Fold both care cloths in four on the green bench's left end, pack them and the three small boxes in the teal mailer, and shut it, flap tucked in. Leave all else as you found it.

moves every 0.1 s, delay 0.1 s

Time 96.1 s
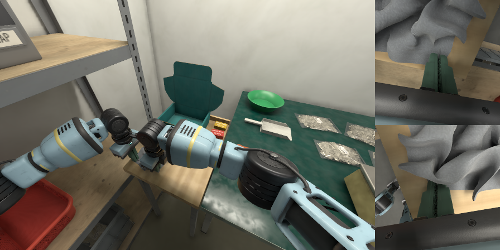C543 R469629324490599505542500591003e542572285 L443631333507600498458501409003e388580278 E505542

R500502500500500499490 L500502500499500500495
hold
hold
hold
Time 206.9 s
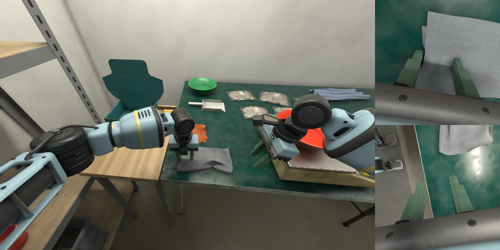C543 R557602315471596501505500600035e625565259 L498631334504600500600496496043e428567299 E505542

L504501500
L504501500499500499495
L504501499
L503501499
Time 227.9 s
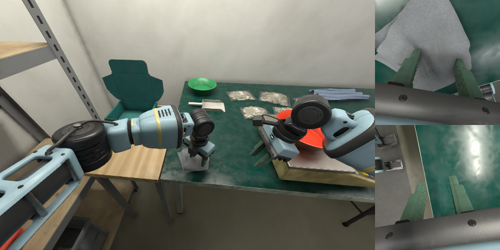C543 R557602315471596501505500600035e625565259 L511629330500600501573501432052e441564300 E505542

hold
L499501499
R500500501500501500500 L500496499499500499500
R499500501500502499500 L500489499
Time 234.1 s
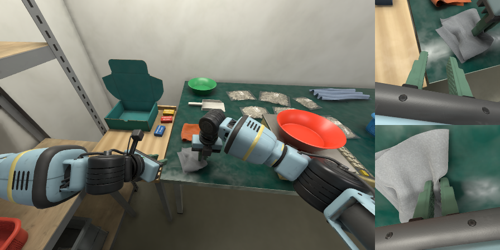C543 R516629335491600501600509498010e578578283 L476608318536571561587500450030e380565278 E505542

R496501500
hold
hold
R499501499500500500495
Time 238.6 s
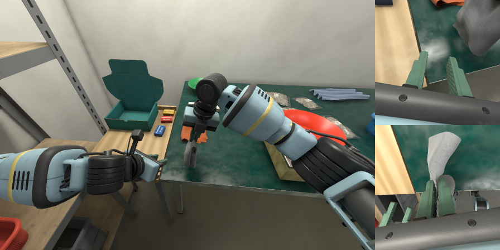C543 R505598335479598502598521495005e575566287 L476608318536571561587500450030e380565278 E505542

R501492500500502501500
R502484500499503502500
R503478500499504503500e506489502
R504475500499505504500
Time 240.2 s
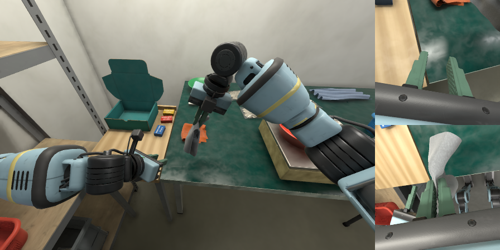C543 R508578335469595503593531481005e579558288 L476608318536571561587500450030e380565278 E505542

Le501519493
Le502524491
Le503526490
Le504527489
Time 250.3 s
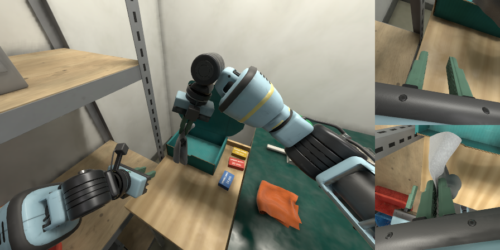C538 R490579334469595498595531497005e567560300 L461610312525571566594500465030e382597245 E495537

hold
hold
hold
hold
hold
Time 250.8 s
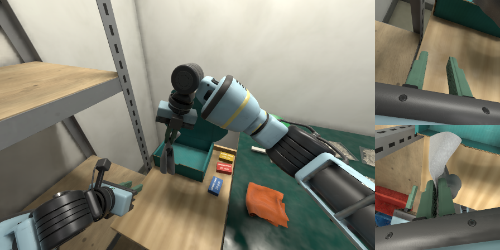C537 R484580333469595496595531502005e563560303 L457610310521571568595500470030e382597239 E492536

hold
R500500504500501500500
R500500509501503499500
R499500514501506499500
R499500519502508498500
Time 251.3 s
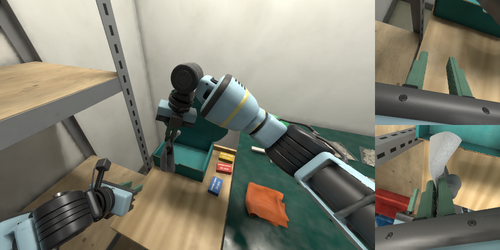C537 R484580336470595498595530498005e562559304 L457610310521571568595500470030e382597239 E492536

R499500522502508498500
R500500524502509498500
R499500524503510498500
R499500523503510498500
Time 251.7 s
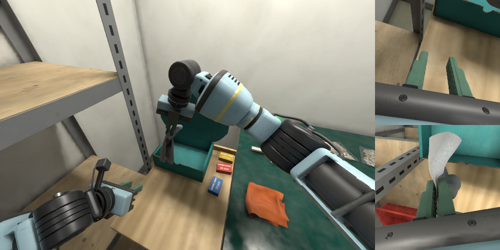C537 R483580347473596505595527485005e558556304 L457610310521571568596500470030e382597239 E492536

R499500523502509498500
R499501523501509499500
R499503522500508499500
R499505522499508500500
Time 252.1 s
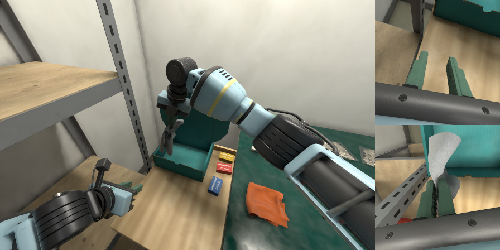C537 R483581355476597509593526474005e553553303 L457610310521571568596500470030e382597239 E492536

R499506520498507500500
R499506518498506500500
R499504514499505500500
R499504509500504500500
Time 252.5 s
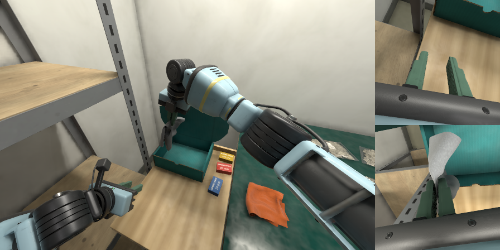C537 R483583364477597508590524463005e542548301 L457610310521571568596500470030e382597239 E492536

R500502504
hold
hold
hold
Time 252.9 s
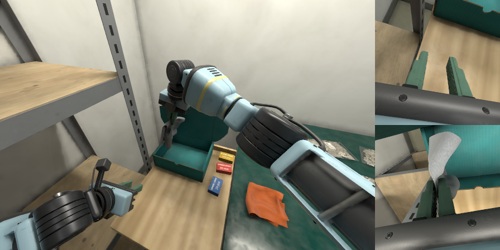C537 R483584366477597509589524462005e541547301 L457610310521571568595500470030e382597239 E492536

hold
hold
hold
hold
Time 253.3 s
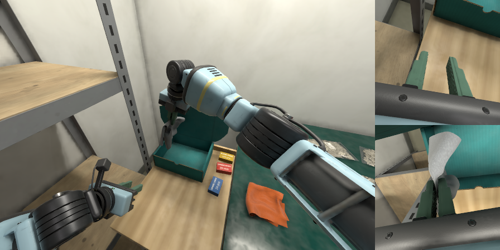C537 R483584366477597509589524462005e541547301 L457610310521571568595500470030e382597239 E492536

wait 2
R500502500
R499504500
R499505500500500501500
R499506499
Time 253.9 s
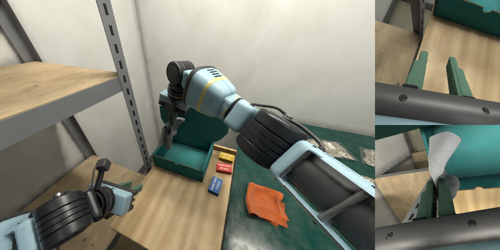C537 R483585366477597509589524462005e541548301 L457610310521571568595500470030e382597239 E492536

R499509499501500502500
R498511499501500502500
R498512499501500502500
R496513499501500503500
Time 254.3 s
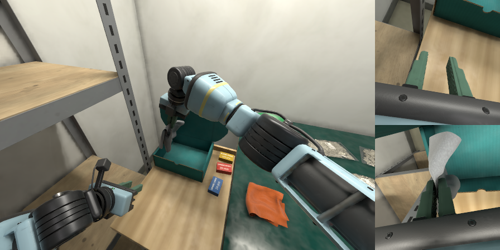C537 R482589365474596510588527462005e545553302 L457610310521571568595500470030e382597239 E492536

R496515500501500503500
R496515501501500503500
R495515502501500504500
R494515503501500504500e503508499
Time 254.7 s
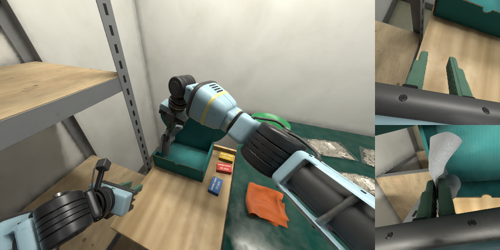C537 R480595365470595512587532463005e546559302 L457610310521571568595500470030e382597239 E492536

R494515502502500503500e503507500
R497514501501500503500
R502514499
R507513497
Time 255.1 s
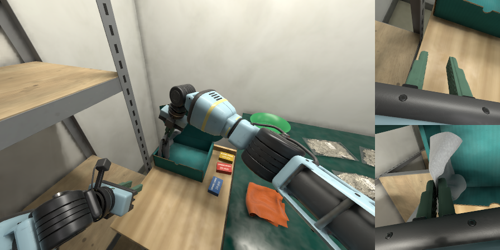C537 R478602366465593513585537463005e549562301 L457610310521571568595500470030e382597239 E492536

R510512496
R512511496
R512512495500500499500
R512511495499500498500
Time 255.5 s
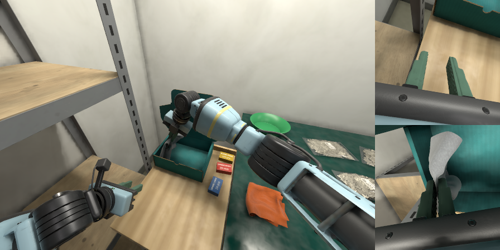C537 R483607364465593513585537463005e555568301 L457610310521571568595500470030e382597239 E492536

R512510495499500498500
R512510495499500498500
R512511495499500497500
R512511496499500497500
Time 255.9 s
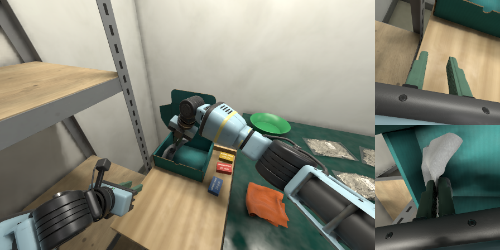C537 R488612362468594512586534463005e560571301 L457610310521571568595500470030e382597239 E492536

R512511496498500496500
R512511495498500496500
R512511495498500496500
R512512496498500495500
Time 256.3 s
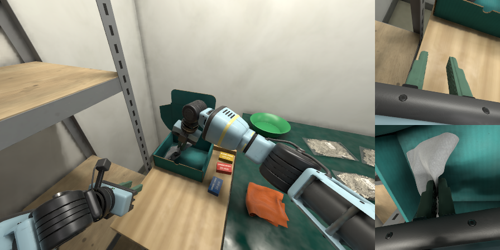C537 R493617360474596510588528462005e563573300 L457610310521571568595500470030e382597239 E492536

R511512496498500495500
R510511496499500495500
R509509496499500496500
R508508497498500496500
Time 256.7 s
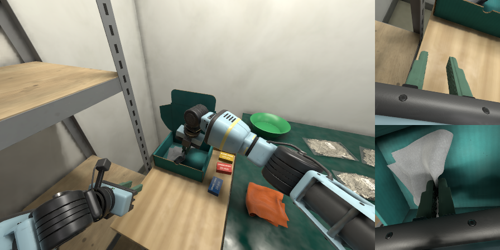C537 R498622359480598508590521461005e563574300 L457610310521571568595500470030e382597239 E492536

R507507497498500496500
R506506498499500497500
R504504499499500498500
R503503499499500498500
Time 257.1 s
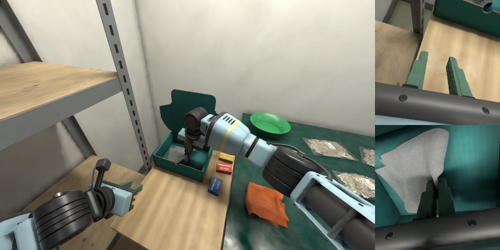C537 R501625357486599506591515461005e564575300 L457610310521571568595500470030e382597239 E492536

hold
hold
hold
R501502499500500499500
R501504499500500498500
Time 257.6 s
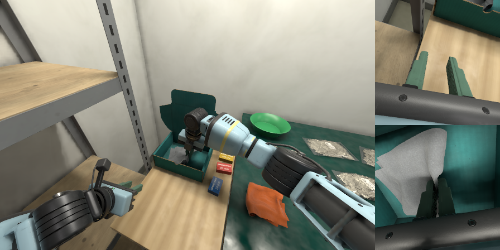C537 R501626357487599505591514461005e563575300 L457610310521571568595500470030e382597239 E492536

R501505499499499498500
R501505499499499498500
R501504498499500498500
R501504498499500498500
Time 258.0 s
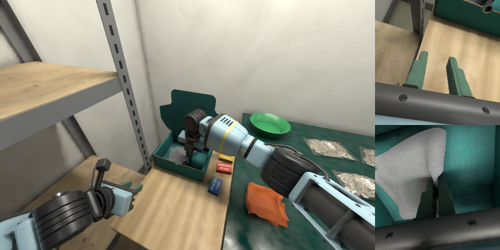C537 R502628356490599504592510461005e562575300 L457610310521571568595500470030e382597239 E492536

hold
hold
hold
R501500500500500500510
R502500500500500500507
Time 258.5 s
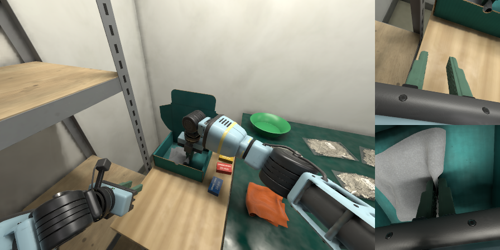C537 R502628356492600503592509461005e561575300 L457610310521571568595500470030e382597239 E492536

hold
R501499499500500500506
R501499499
R502499499500500500506
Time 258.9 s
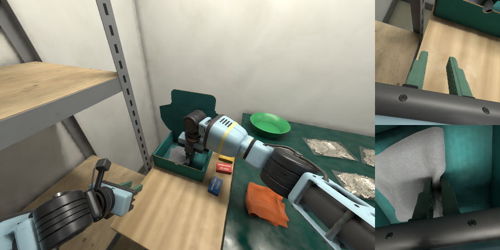C537 R503628356492600503592509461019e562575300 L457610310521571568595500470030e382597239 E492536

hold
R501499499
R501497500
R501494500
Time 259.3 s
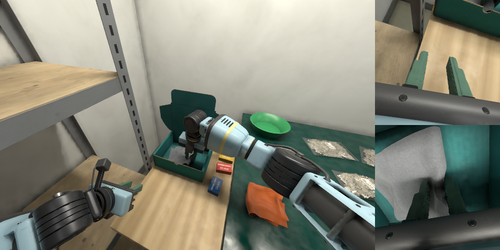C537 R504628356492600503592509461024e563575300 L457610310521571568595500470030e382597239 E492536

R500492500e502493502
R500491500500500500503
R499486499
R499481498
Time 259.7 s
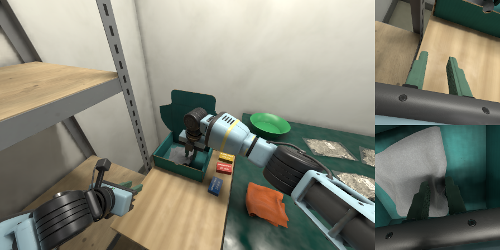C537 R504625356492600503592509461026e564573300 L457610310521571568595500470030e382597239 E492536

R498478498
R498478498
R498478497
R498480497
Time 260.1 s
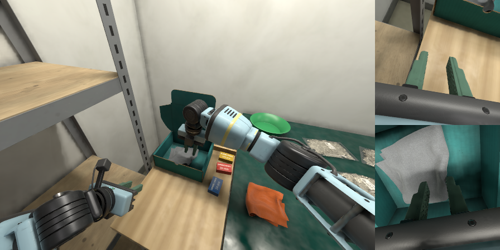C537 R503615355492600503592509461027e565569302 L457610310521571568595500470030e382597239 E492536

R499488499
R500496500
hold
hold
R502499497501501499500
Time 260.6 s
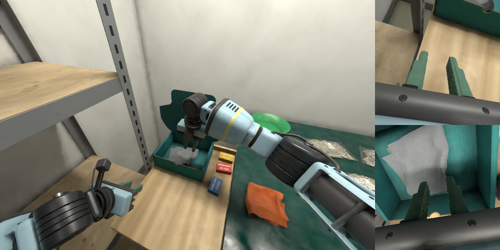C537 R503610354492600503592509461027e565568302 L457610310521571568595500470030e382597239 E492536

R505497494501501499504
R510495490502501498500
R513494486502501497504
R515494482503502497500
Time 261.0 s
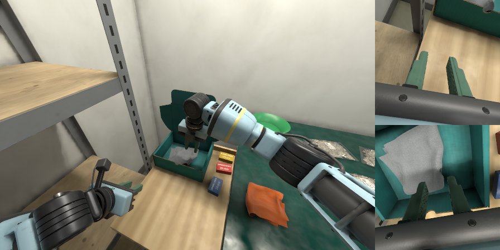C537 R506608350494600506591508460035e570569301 L457610310521571568595500470030e382597239 E492536

R517494480503502497504e526500497
R518495479503502496500
R517496478503502496504
R516499478503502496500e522495497
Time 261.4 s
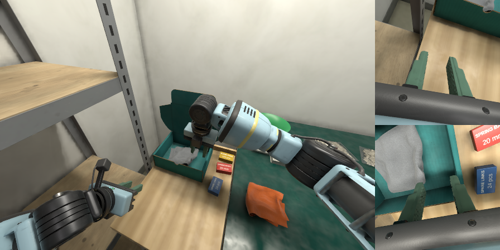C537 R513606342500599511590505457043e581569300 L457610310521571568595500470030e382597239 E492536

R516500477503502496504e523490497
R517502474503502497500e523489496
R517504472503502497504e522492495
R516507473503502496500e518500494
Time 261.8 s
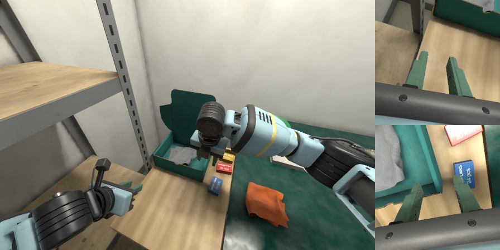C537 R520606330505598517589503455051e591565298 L457610310521571568595500470030e382597239 E492536

R513509475503501496500e513499495
R509512482502501497500e509499497
R506513491502501498503
R503517497
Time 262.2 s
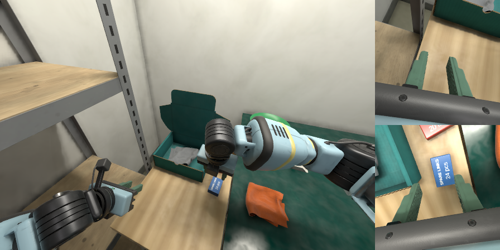C537 R526611321511597521588501453054e596566296 L457610310521571568595500470030e382597239 E492536

R502519500
R501518501
R501513501
R500506501
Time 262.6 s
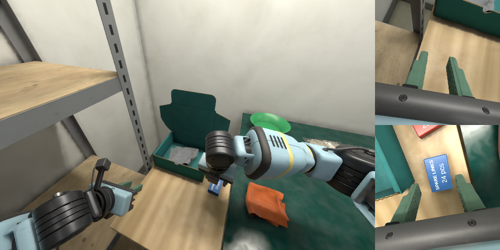C537 R526618321511597521588500453054e596569295 L457610310521571568595500470030e382597239 E492536

R500502500
hold
hold
R501506501
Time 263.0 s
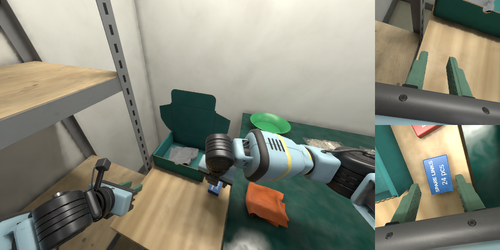C537 R526619321511597521588500453054e596569295 L457610310521571568595500470030e382597239 E492536

R502513501
R502516502
R502514502
R501512501
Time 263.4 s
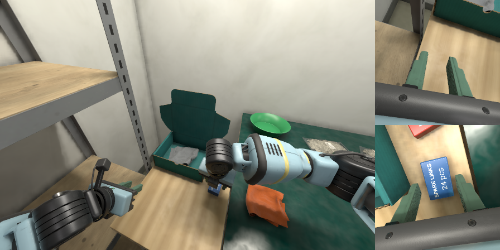C537 R527625322511597521588500453054e597572294 L457610310521571568595500470030e382597239 E492536

R501510501
R501509500
R500508500e499500500
R500504501
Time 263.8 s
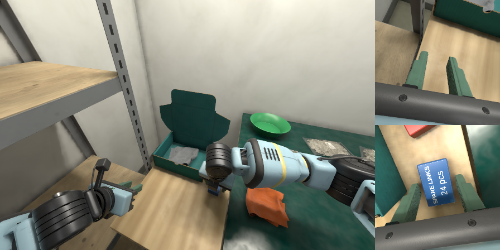C537 R528629322511597521588500453054e597574293 L457610310521571568595500470030e382597239 E492536

hold
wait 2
R500500500500500500497
hold
hold
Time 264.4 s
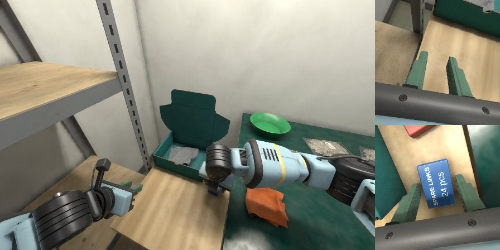C537 R527630322511597521588500453051e597573293 L457610310521571568595500470030e382597239 E492536

R500500500500500500497
hold
R500500500500500500497
hold
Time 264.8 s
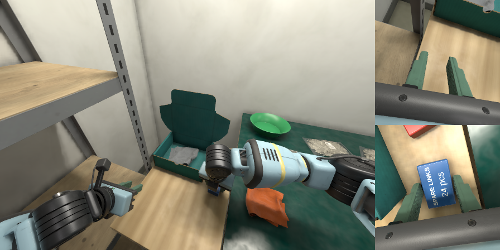C537 R527630322511597521588500453048e597574293 L457610310521571568595500470030e382597239 E492536

R500500500500500500497
hold
R500500500500500500497
hold
R500500500500500500497
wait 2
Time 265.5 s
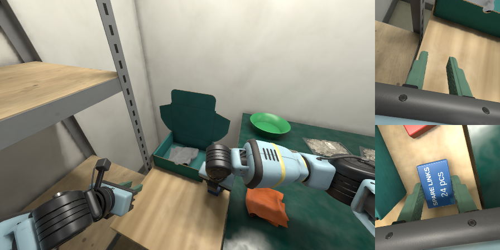C537 R527630322511597521588500453042e597574293 L457610310521571568595500470030e382597239 E492536

R500497500500500500497
R500493499
R500489499
R500485500
R499481500
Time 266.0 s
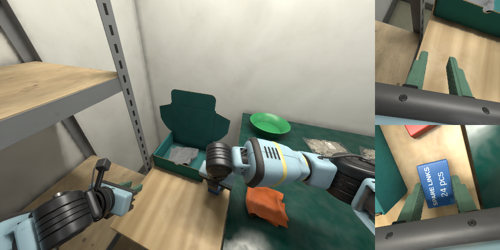C537 R528626322511597521588500453041e597572294 L457610310521571568595500470030e382597239 E492536

R499477500
R499474502
R499471506
R499472509e497483505
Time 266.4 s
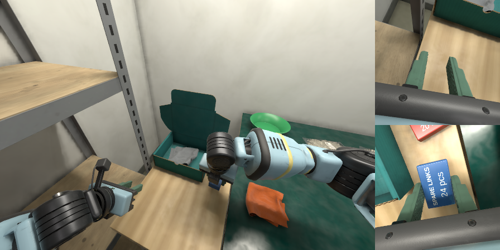C537 R527617322511597522588500453041e597569295 L457610310521571568595500470030e382597239 E492536

R499476513
R497486517500499499500
R494495518500498499500
R490498521500498500500
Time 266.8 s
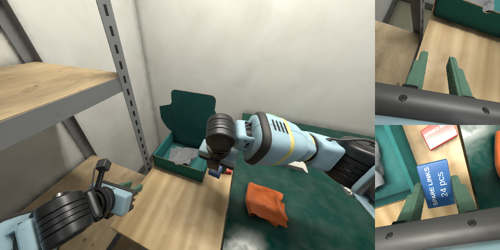C537 R526608329512597521589500454041e593563298 L457611310521571568595500470030e382597239 E492536

R488498525500498500500
R487499527500498500500
R486500528501498501500
R487500528501498500500
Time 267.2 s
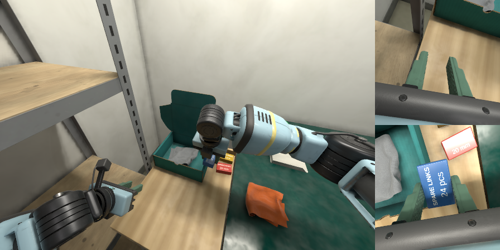C537 R521607340511597521590499457041e585562300 L457610310521571568596500470030e382597239 E492536

R490500528500498500500e483493505
R492502528500498500500
R493505529501498500500
R495510526
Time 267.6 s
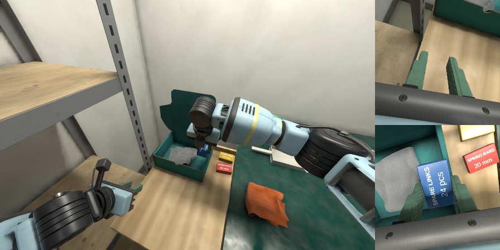C537 R517607351510597521591499459041e579560302 L457610310521571568596500470030e382597239 E492536

R498513522
R501516515500499500500
R502517508
R502518504
